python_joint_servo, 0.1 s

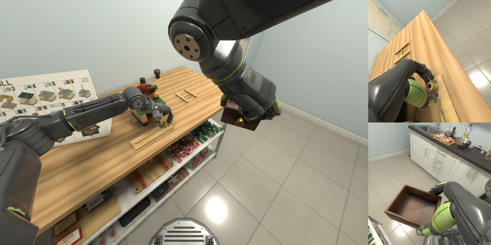R joints 170 -3 -142 110 142 -88 173, 359 -149 290, 38 -15 -91, -40 -92 -1, 84, tips 15 -2 124, 23 97 125, 6 97 125, -10 43 56, -22 42 51. L joints 78 39 -84 93 74 -53 12, 550 98 32, 0 1 -100, -71 70 1, 33, tips 15 -24 124, 23 -71 125, 6 -71 125, -10 -40 66, -21 -39 59. Torso joints 407. Base. Head 0 46. Camera 104 1 498, 70 0 -72, 0 -100 0
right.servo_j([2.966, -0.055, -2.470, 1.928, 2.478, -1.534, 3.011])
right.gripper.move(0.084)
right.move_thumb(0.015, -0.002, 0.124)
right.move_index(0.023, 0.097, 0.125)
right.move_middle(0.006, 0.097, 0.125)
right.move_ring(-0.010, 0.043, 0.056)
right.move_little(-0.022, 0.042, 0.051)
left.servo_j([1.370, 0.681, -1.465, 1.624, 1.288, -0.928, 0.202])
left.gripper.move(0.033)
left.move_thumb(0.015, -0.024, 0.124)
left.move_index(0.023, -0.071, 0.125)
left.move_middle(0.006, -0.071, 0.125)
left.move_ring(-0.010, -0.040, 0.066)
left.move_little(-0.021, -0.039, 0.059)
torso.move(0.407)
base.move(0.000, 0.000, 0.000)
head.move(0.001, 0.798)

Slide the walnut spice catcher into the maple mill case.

right.servo_j([2.967, -0.055, -2.470, 1.929, 2.478, -1.534, 3.012])
right.gripper.move(0.069)
right.move_thumb(0.017, 0.023, 0.125)
right.move_index(0.023, 0.085, 0.127)
right.move_middle(0.006, 0.086, 0.125)
right.move_ring(-0.011, 0.043, 0.056)
right.move_little(-0.022, 0.041, 0.051)
left.servo_j([1.370, 0.682, -1.464, 1.625, 1.287, -0.927, 0.202])
left.gripper.move(0.029)
left.move_thumb(0.015, -0.028, 0.124)
left.move_index(0.023, -0.069, 0.125)
left.move_middle(0.006, -0.069, 0.125)
left.move_ring(-0.010, -0.040, 0.065)
left.move_little(-0.020, -0.039, 0.060)
head.move(0.002, 0.798)
